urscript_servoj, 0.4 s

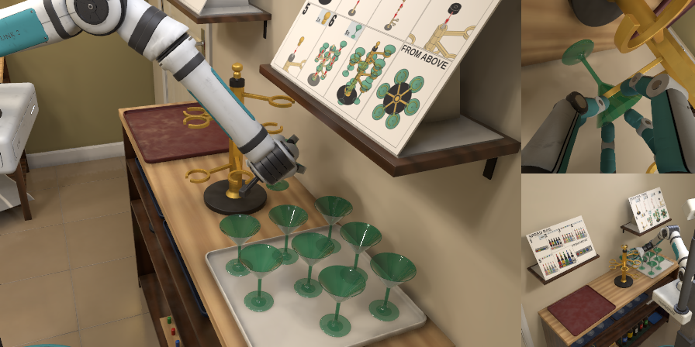R joints 21 60 78 71 73 -133, 718 -13 1035, 29 86 -42, 18 38 91, 31, tips 0 -12 146, 35 -11 146, 17 24 148, -17 24 147, -35 -11 147. Torso joints 808. Base. Camera 417 -1045 1587, 21 85 -49, 97 -23 4
servoj([0.3734, 1.0503, 1.3549, 1.2380, 1.2820, -2.3223])
rq_move(205)
set_thumb([0.000, -0.012, 0.146])
set_index([0.035, -0.011, 0.146])
set_middle([0.017, 0.024, 0.148])
set_ring([-0.017, 0.024, 0.147])
set_little([-0.035, -0.011, 0.147])
set_torso([0.808])
set_base([0.000, 0.000, 0.0000])

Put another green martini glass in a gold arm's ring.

servoj([0.4259, 1.0074, 1.3677, 1.1956, 1.3256, -2.3062])
rq_move(207)
set_index([0.035, -0.012, 0.146])
set_middle([0.017, 0.023, 0.146])
set_ring([-0.017, 0.023, 0.146])
set_little([-0.035, -0.012, 0.147])
set_base([0.000, 0.000, -0.0002])
